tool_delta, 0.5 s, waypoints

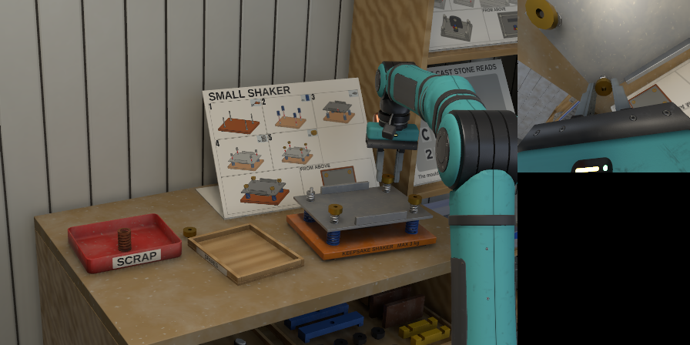R 317 655 1687, 0 100 0, -100 0 4, 28. Camera 762, 1 36 93, 100 -3 0

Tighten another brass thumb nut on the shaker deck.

R500500501500500639473
